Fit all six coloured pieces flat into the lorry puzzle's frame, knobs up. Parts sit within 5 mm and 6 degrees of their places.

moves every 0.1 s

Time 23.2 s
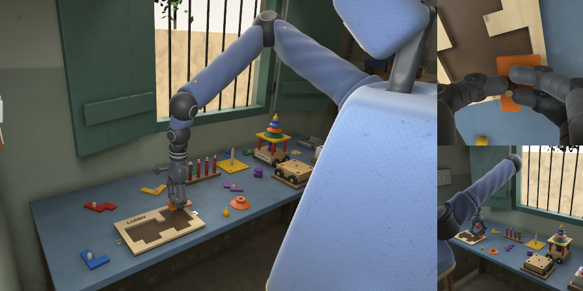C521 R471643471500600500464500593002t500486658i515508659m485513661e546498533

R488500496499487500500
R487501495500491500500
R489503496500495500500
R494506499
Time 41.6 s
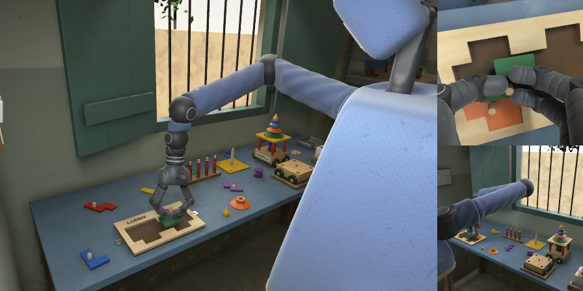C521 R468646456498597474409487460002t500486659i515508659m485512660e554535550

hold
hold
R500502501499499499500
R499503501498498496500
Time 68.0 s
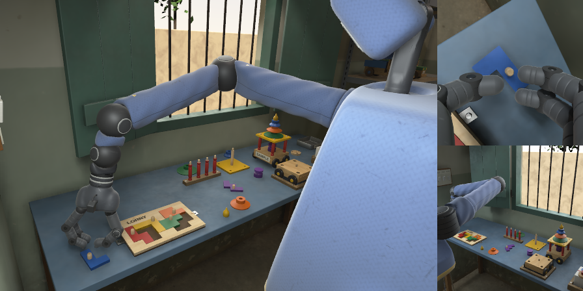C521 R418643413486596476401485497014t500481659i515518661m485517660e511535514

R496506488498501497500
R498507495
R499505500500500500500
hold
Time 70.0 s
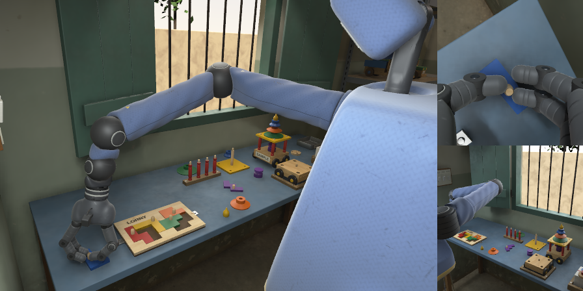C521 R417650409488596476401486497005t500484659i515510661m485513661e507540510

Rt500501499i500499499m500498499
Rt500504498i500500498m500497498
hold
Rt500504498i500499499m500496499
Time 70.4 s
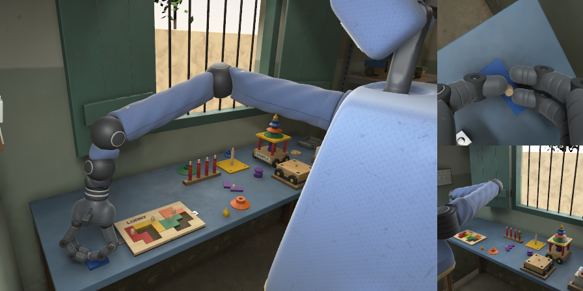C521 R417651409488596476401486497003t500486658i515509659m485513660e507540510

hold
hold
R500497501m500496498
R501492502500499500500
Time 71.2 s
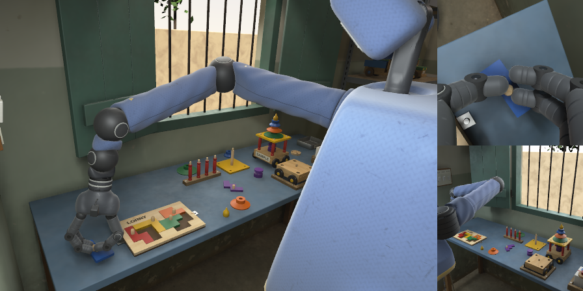C521 R420645412491596474403486481001t500486658i515508659m485512660e509536512

R509498509500481500500e486485478
R508500509500481499500e484484475
R507500508500481499500e482485472
R506499508500480500500e483485473
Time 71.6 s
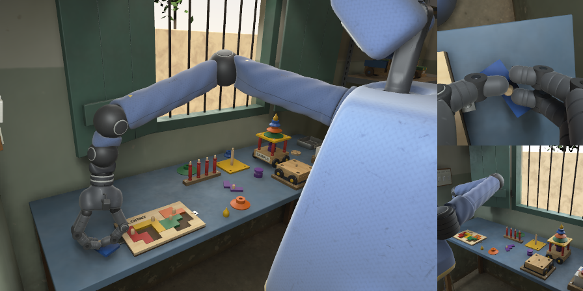C521 R424644415499596473412487455001t500486658i515508659m485512660e510530511

R507500507500480500500e483486473
R508499507500480500500e482485471
R508499507500480499500e481485469
R508500508500481499500e481484468
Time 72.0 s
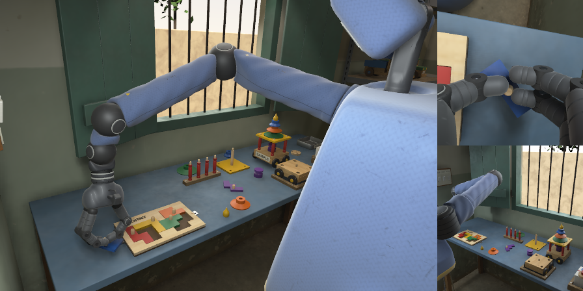C521 R427643417507596474428487431001t500486658i515508659m485512660e509524509

R507500508500481499500e481484467
R507500508500481500500e481484466
R508500508500480500500
R508500508500480500500
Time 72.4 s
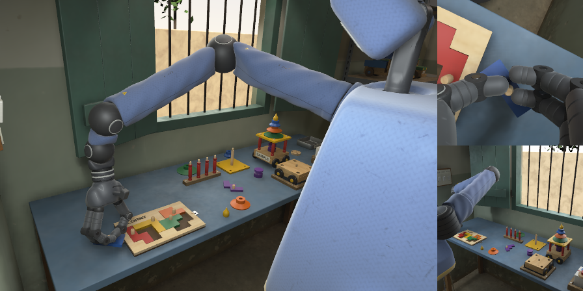C521 R431642420514596477450486414001t500486658i515508659m485512660e508518505

R508500508500480499500
R508500508500481499500
R507500507500481500500
R508500508500481500500e482482460
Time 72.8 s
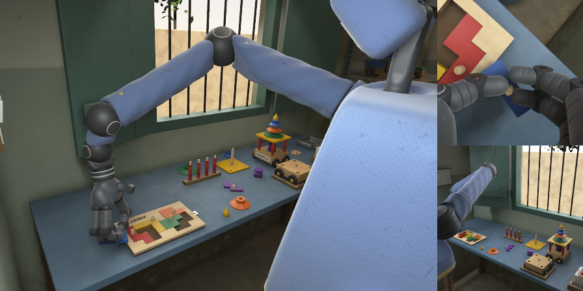C521 R434642423520596481476486404001t500486658i515508659m485512660e507512499

R508499508500480500500
R508500508501480500500
R508501507501480500500
R508500508500481500500
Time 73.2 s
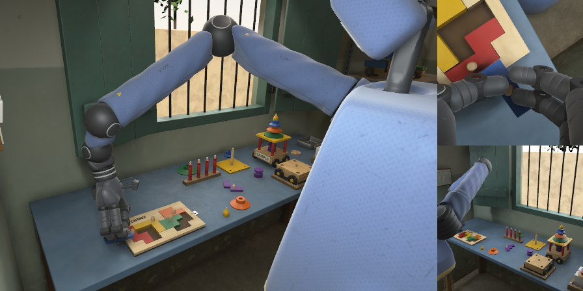C521 R437641426525596488504487401001t500486658i515508659m485512660e506504492

R508500509500481500500
R508500508500481500500e484497467
R507500507500480500500e484499468
R507501509500480499500e484501470
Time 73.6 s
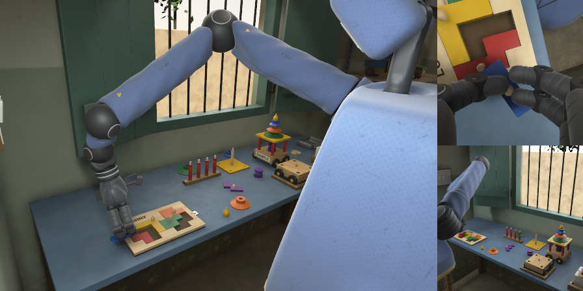C521 R440641429527596495532486406001t500487658i515508659m485512660e505500488

R508500508501481500500e484501470
R508501508501481500500e485504474
R508501508500480500500e486504476
R508500508500480499500e486499472
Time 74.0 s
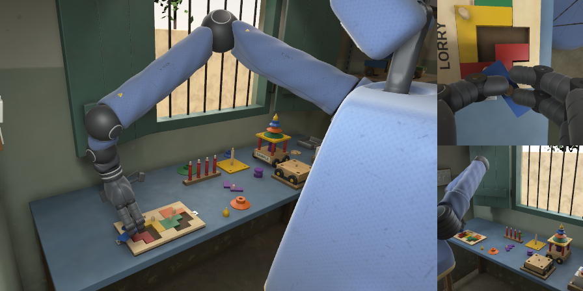C521 R443640432527596503557486419001t500487658i515508659m485512660e505500488

R508501508500480500500e486501474
R508501508501480500500e487501475
R508501509500481500500t500502500m500495498
R508500508500481499500
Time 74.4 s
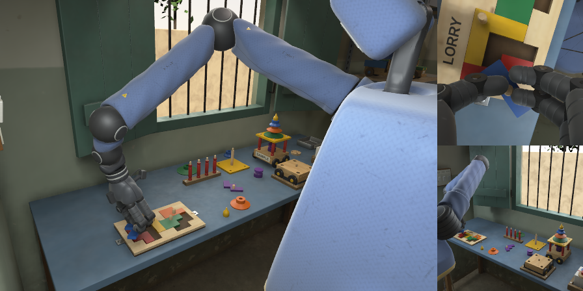C521 R447640435525596510577486438001t500486658i515508659m485512660e506499487

R507500508500481500500
R508502508501480500500e489495473
R508502509501481500500e489502481
R508502508500480500500e490500480
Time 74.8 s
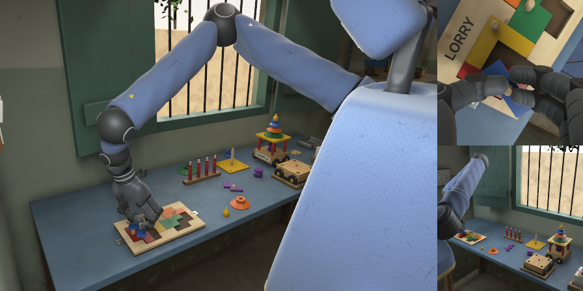C521 R450640438521596518592487462001t500486659i515508659m485512660e507496487

R507501508500480500500
R508502508500481500500
R509502509500482500500
R510504511500483500500e492499485
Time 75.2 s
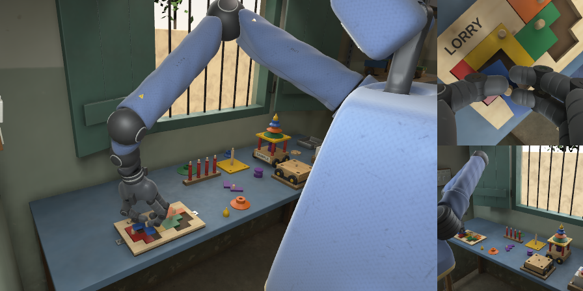C521 R453640441516596523598487489001t500486659i515508659m485512660e509492487

R510508510500486500500e490511493
R508513508500491500500e487514491
R505515506500495500500t500503498i500499500
R500512503
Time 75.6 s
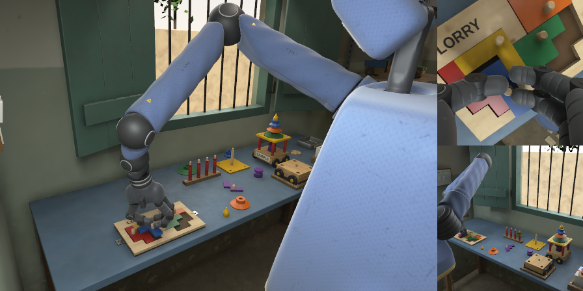C521 R456644444513596525599487501001t500486659i515507659m485512660e509496491

hold
R500504501
hold
R501501502
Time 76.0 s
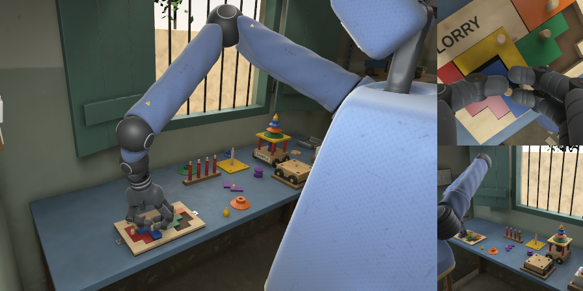C521 R456645443513596525599487501000t500487658i515507659m485512660e509497491

hold
hold
R499502503502499501500
R498503504505498503500
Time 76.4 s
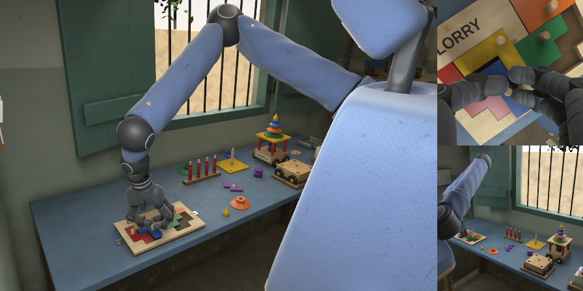C521 R456645444511596527599488501000t500487658i515507659m485512660e509497491

R498504504507498504500
R499505503
R500505502
R501501501
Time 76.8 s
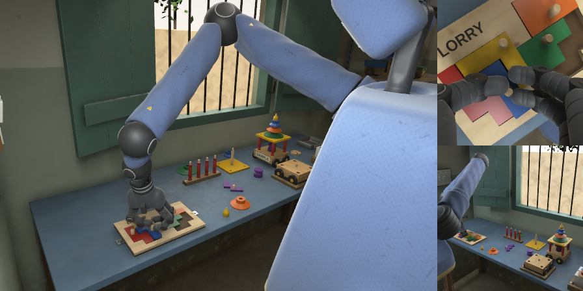C521 R455646444508595532600491502000t500487658i515507659m485512660e507496487

R500500501
hold
hold
R500502502
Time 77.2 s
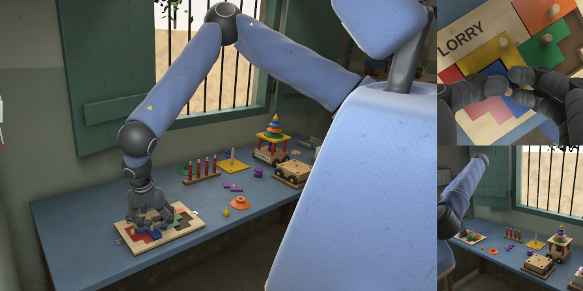C521 R455646444508595532600491502000t500487658i515507659m485512660e507496487

hold
hold
R499502503
R499504503
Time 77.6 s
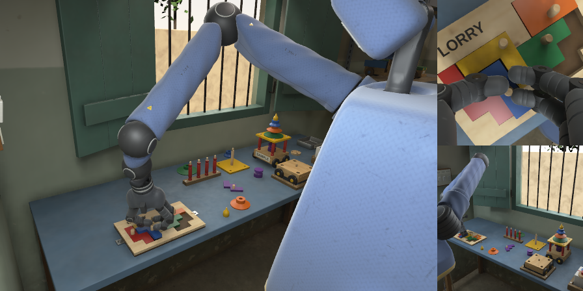C521 R455646444508595532600491502000t500487658i515507659m485512660e507496487

R499505503
R499505503
R500505502
R500505502
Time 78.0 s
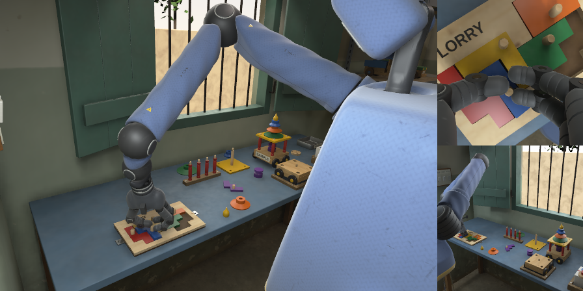C521 R455647445508595532600491502000t500487658i515507659m485513661e507497487

R500505502
Rt500502500m500494496
hold
hold
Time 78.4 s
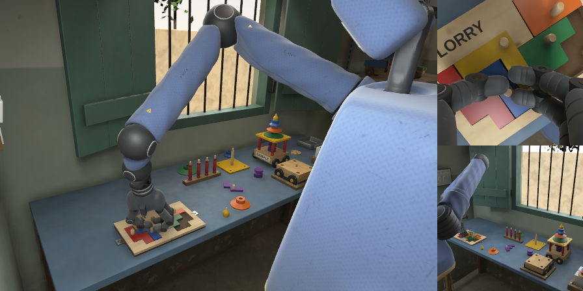C521 R455648445508595532600491502000t500487658i515507659m485511659e506497487

hold
hold
hold
hold
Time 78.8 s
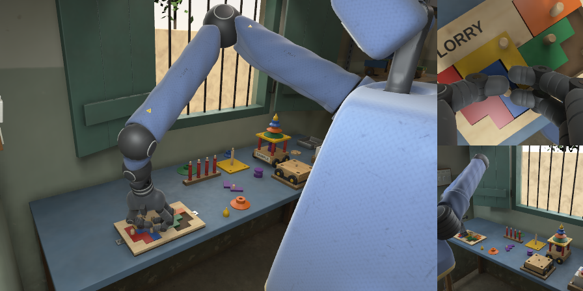C521 R455648445508595532600491502000t500487659i515507659m485511659e507497487

Rt500501499m500497499
R500502502t500501500i500501501m500498500
hold
hold
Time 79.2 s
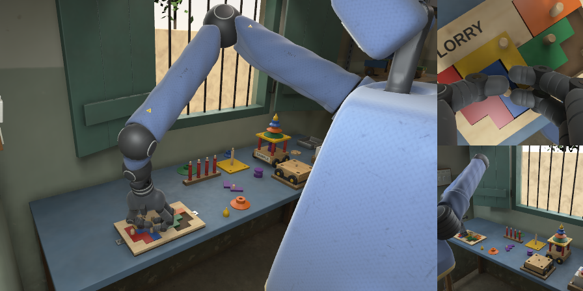C521 R455648445508595532600491502000t500487659i515508659m485511659e507497487

R501503502500501500500t500501499
R502503502500502500500
Rt500501500m500499500
R501504501t500499500i500501500m500501500
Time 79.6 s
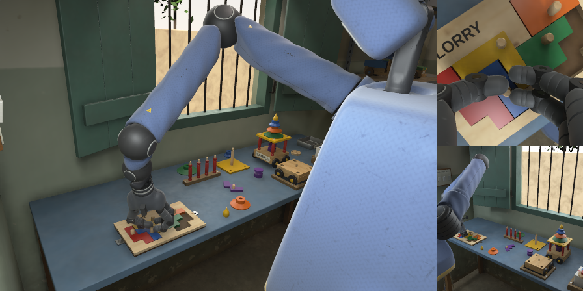C521 R455648445508595531600491500000t500487659i515508659m485511659e507497488

R500503501t500498500i500502500m500503500
R500502502t500496500i500504500m500504500
R499496503500499500500t500495500i500505500m500505500
R500490504t500496500i500507500
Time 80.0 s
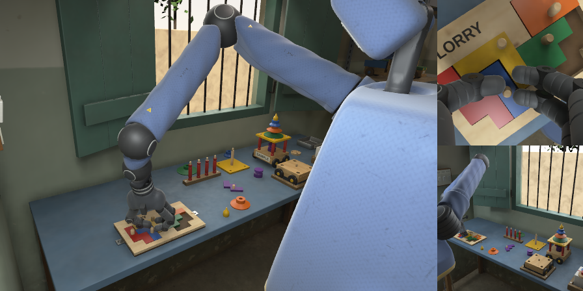C521 R455647445508595532600491501009t500482658i515512659m485515659e507497488

R505484508t500498500m500502501
R513482515500500501500i500504501m500501501
R523485526499501505500
R531491535499502509500e523483520
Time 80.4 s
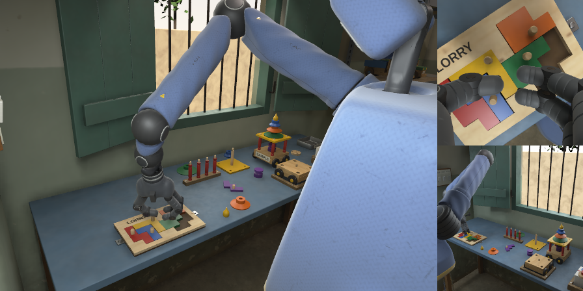C521 R462640452504595531600496500013t500481659i515517660m485517660e514491495

R533497539499502514500e527486525
R532499537499502517500e528488525
R531501536499502518500e529492525
R531503536499502518500e528495524
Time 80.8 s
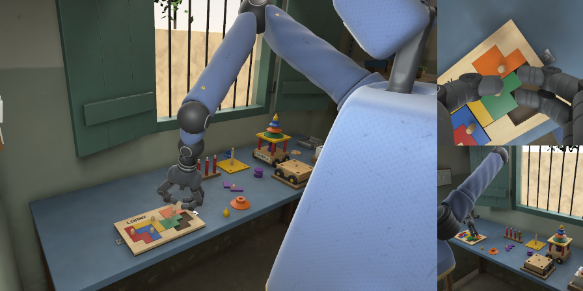C521 R475639467481594530598520497014t500481659i515517660m485517660e533487515

R531504536500502518500e527498523
R533504538500503517500e527499522
R534504539500503513500e527500519
R534503539499504507500e526496514
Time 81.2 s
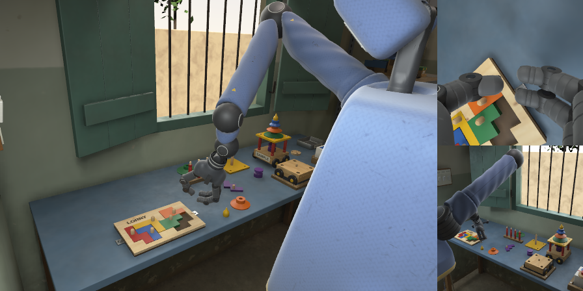C521 R488639482463588530591541493014t500481659i515517660m485517660e553490533

R531504536498505497500
R527504532497506488500e511494502
R524503529496506483500e506499502
R523503529496506482500e501495498
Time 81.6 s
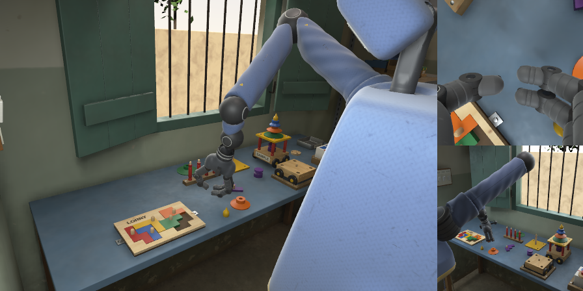C521 R501640496479594529595526484014t500481659i515517660m485517660e569494544

R523504529496506482500e494488491
R523504528495506482500e490486488
R524504529495507482500
R525503530495506482500
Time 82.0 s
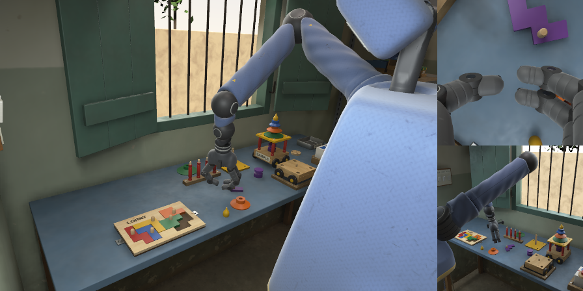C521 R511641507506597523597500475014t500481659i515517660m485517660e574494547

R528504531496505485500
R529504532497505489500e501491496
R527505529e505490496
R522505523
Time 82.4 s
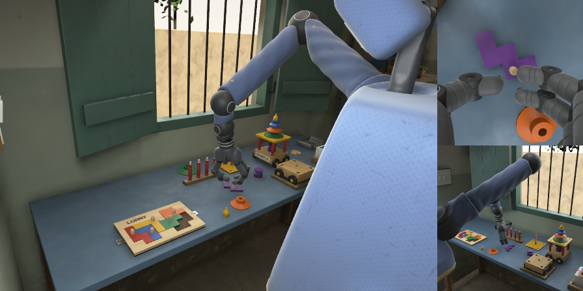C521 R523643519519596519595487470014t500481659i515517660m485517660e581495549

R513506515500500499500
R505507508
R499507503
hold
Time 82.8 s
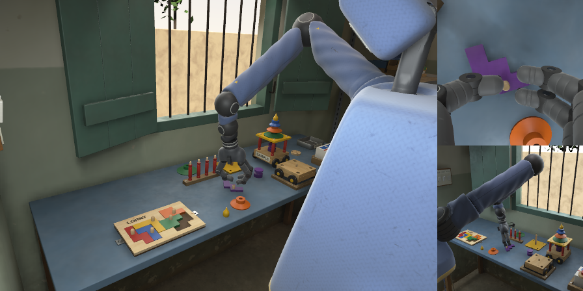C521 R525644523520596519594487470014t500481659i515517660m485517660e584497551

hold
hold
hold
hold
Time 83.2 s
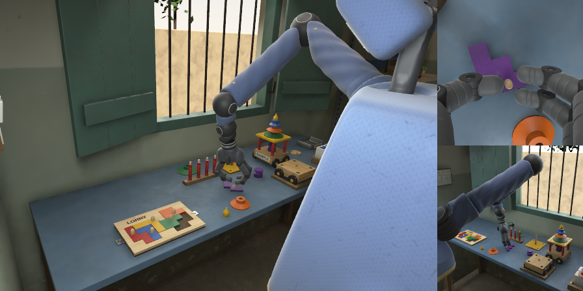C521 R524644522520596520594486470014t500481659i515517660m485517660e583497551

R501501500
R502501499
hold
R500501501
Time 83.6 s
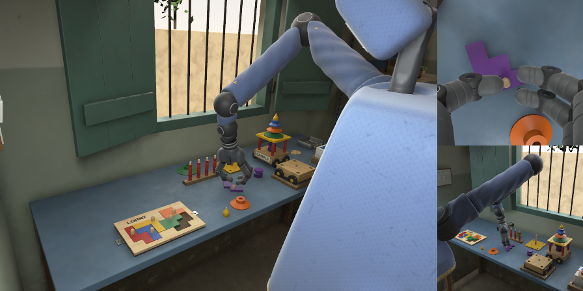C521 R525644521520596520594487470014t500481659i515517660m485517660e584497551

hold
hold
R499504502
R499507503
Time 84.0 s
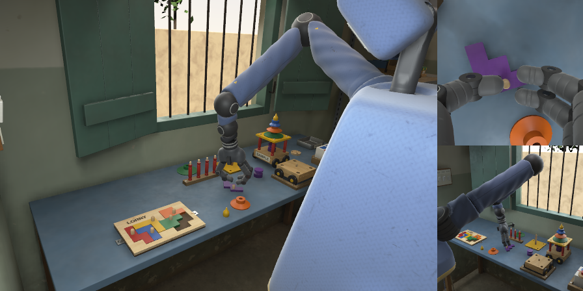C521 R525645522520596519594487470014t500481659i515517660m485517660e584497551

R499509503
R499510503
R499512502
R500514501e487506499
